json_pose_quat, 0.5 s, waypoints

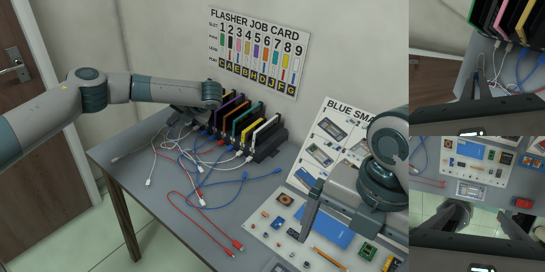R 490 -326 287, 0 0 -100, 0 -100 0, 128. L 749 342 97, 0 70 -72, 45 -64 -62, 12. Base. Camera 156 -312 756, 59 50 -64, 64 -77 -1
{"right": {"position": [0.490, -0.326, 0.287], "rotation": [0.001, -1.000, 0.000, 0.001], "gripper": 0.128}, "left": {"position": [0.749, 0.342, 0.097], "rotation": [0.366, -0.901, -0.216, -0.088], "gripper": 0.012}, "base": [0.000, 0.000, 0.000]}

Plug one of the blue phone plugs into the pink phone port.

{"right": {"rotation": [0.000, -1.000, 0.000, 0.002]}, "left": {"position": [0.768, 0.313, 0.105], "rotation": [0.490, -0.858, 0.025, -0.150], "gripper": 0.000}}
